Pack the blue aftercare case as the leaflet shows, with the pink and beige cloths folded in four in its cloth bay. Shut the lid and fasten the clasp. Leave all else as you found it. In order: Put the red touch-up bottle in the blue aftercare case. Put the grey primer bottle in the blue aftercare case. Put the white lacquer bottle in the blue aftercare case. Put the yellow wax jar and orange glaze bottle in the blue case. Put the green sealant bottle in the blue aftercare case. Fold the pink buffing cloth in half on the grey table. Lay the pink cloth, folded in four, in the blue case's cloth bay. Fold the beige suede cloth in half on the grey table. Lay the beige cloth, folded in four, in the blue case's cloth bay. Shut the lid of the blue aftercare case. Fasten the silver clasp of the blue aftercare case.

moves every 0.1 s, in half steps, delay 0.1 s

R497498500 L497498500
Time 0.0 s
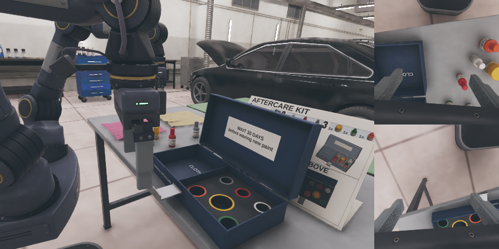C518 R486542329500600500461500592110e408475337 L479543438500600500461500592110e404479461

R497494500 L497494500
R497486500e500486500 L497486500e500486500
R498472503e500472500 L499474502e500472500
R496460502e500462500 L498460503e500462500
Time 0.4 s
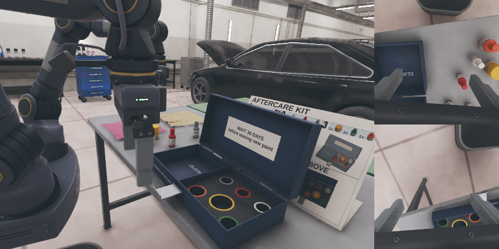C518 R486539329500600500461500592110e408472337 L479540438500600500461500592110e404476461

R497452500e500460500 L496452502e500460500
R497448500e500458500 L497448500e500458500
R499452502e500460500 L497452500e500460500
R499456502e500460500 L497456500e500460500
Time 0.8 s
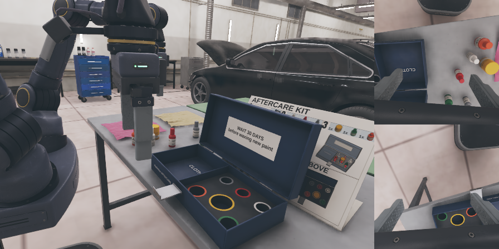C518 R486528329500600500461500592110e408463337 L479529438500600500461500592110e404467461

R497456500e500458500 L497458500e500458500
R496458502e500458500 L496460502e500460500
R496458502e500460500 L498458503e500460500
R497460500e500460500 L499460502e500460500
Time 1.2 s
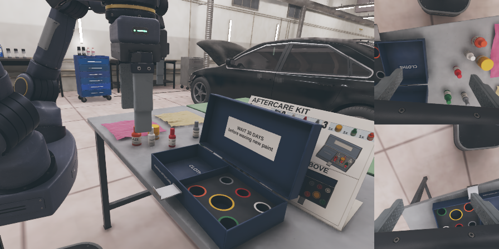C518 R486519329500600500461500592110e408454337 L479520438500600500461500592110e404458461

R499460502e501458498 L497460500e500458500
R499458502e501458498 L497458500e500458500
R497456500e500458500 L496456502e500458500
R497458500e500458500 L496458502e500460500
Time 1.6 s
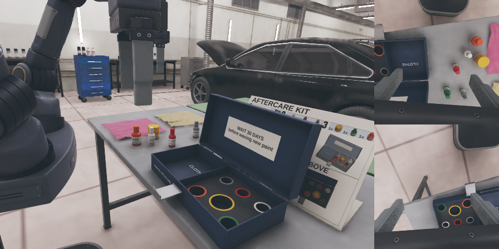C518 R486510329500600500461500592110e408445336 L479511438500600500461500592110e404449461

R496460502e500460500 L497460500e502460501
R496466502e502460501 L499468502e502460501
R497476500e502466501 L498478503e502468501
hold
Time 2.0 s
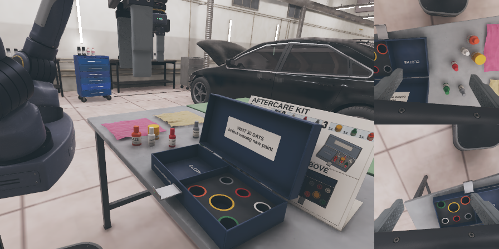C518 R486503329500600500461500592110e408436337 L479505438500600500461500592110e404441461

L497498500
hold
hold
hold
R496504518500500500460 L487502510
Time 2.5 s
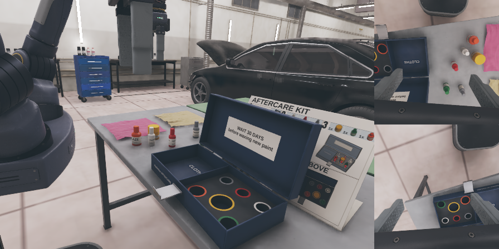C518 R486503329500600500461500592110e408436337 L479505438500600500461500592110e404441461

R499512537500500500460 L474508520
R500524564498498499460 L456516536
R501534585500496500460 L440524550
R502542604500496500460 L427532562
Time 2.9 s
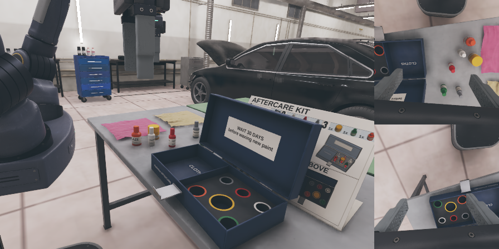C518 R486508339500600500460500592081e410436336 L472508443500600500461500592110e396438467

R503546612501498498473 L418538568
R503548618501498498500 L413538571
R503546615500496500500 L417536569
R503548618500496500500 L423534564500500500500
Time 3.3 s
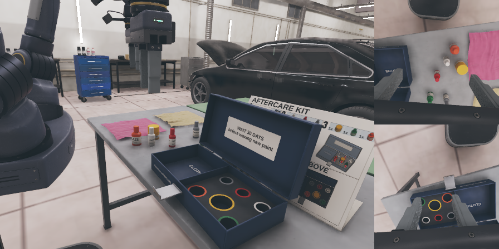C518 R488518364500600500459500591047e420437336 L455516458500600500461500592110e379435476

R503548615501496498500 L435528553
R503548615 L452520538
R503548618501496498500 L467512525
R505548619 L483506512
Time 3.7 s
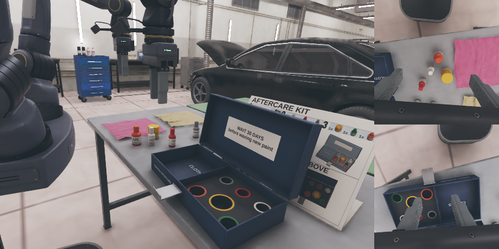C518 R489529389500600499456501590047e438441342 L443522468500600500461500592110e370435480

R505548616502498501500
R503548612502496501500
R504548613501496498500
R503548615501496498500
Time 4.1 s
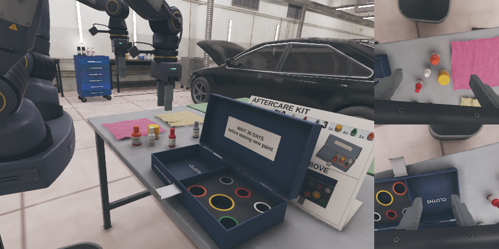C518 R490540415499600499454500589047e455448358 L442522469500600500461500592110e369435480

R504546613
R506548615501498498500 L498498499
R506548612501496498500e541556594
R506548612501496498500e532562595
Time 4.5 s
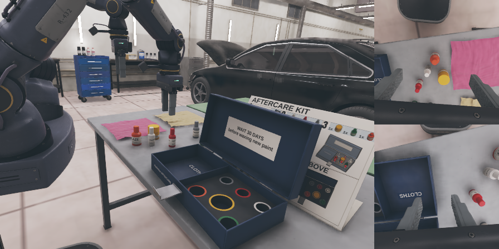C518 R491551441500600499452500588047e465458379 L442522469500600500461500592110e369435480

R506548615501496498500e523568600
R503544605
R505538591501498498500
R505526565501498498500
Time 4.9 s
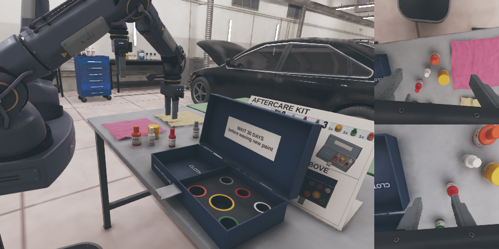C518 R492562465500600499449501586047e468473400 L442522469500600500461500592110e369435480

R504516539
R503506518
hold
hold
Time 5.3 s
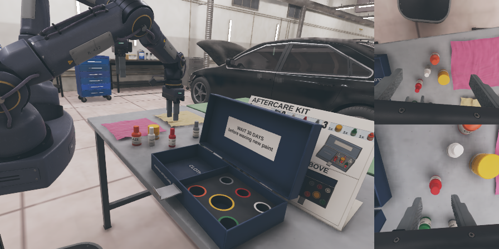C518 R493565473500600500449501586047e468477405 L442522469500600500461500592110e369435480

hold
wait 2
R498496496 L498498496
hold
hold
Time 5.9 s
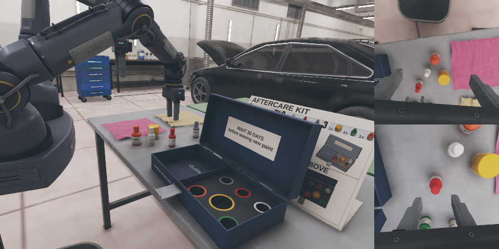C518 R493565472501600500449500586047e468476404 L442522469500600500461500592110e369435480

hold
R500506497 L498498499
R500516497
R500528497
R500536497
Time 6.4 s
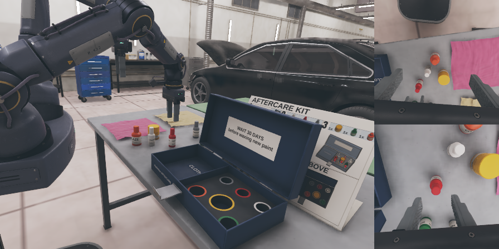C518 R493567472501600500449500586047e468478405 L442522469500600500461500592110e369435480

R500544497
R500550497502498501500
R500544497
R500536497500500500500
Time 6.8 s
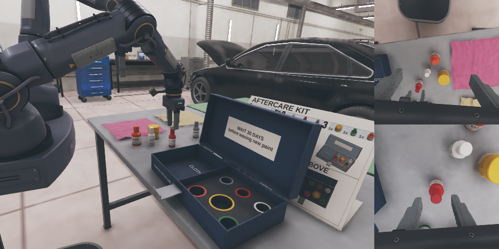C518 R493578472500600500448500585047e470483407 L442522469500600500461500592110e369435480

R498522499
R497514498
R498506499
hold
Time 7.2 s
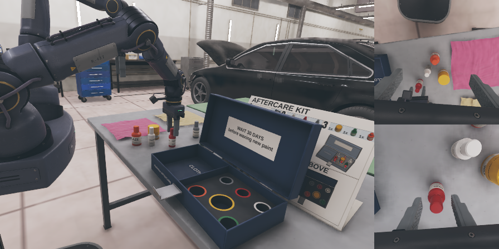C518 R493583472500600500448500586047e470485408 L442522469500600500461500592110e369435480

hold
R498496499500500500460
R498496499500500500460
R498498499500500500460
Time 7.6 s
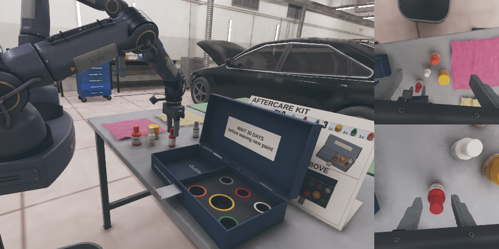C518 R493583472500600500448500586039e470485408 L442522469500600500461500592110e369435480

R498498499500500500461
hold
hold
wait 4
R498488496
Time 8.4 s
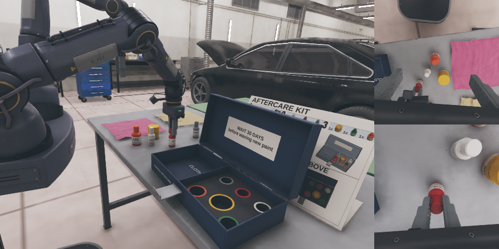C518 R493583472500600500448500586018e470485408 L442522469500600500461500592110e369435480

R498474496
R501454493
R506442487e501472476
R515440468
